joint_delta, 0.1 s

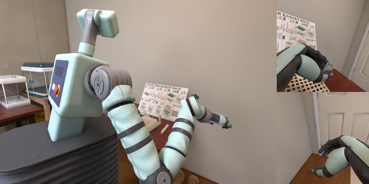R joints 12 37 16 127 32 -91 125, 530 -432 825, 72 19 -66, 30 -95 5, 34, tips 12 16 104, 20 62 105, 5 62 105. L joints 13 33 -36 120 12 -19 85, 436 23 734, 16 -90 -40, -96 -6 -26, 12, tips 13 -24 104, 20 -49 106, 5 -48 105. Torso joints 131. Base. Camera -116 -624 1109, 63 74 -24, 77 -64 2

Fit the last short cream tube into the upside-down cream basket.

R500500499499499501500500t500500500i500500500m500500500 L504470497508530413577488t502484495i499508498m500508497
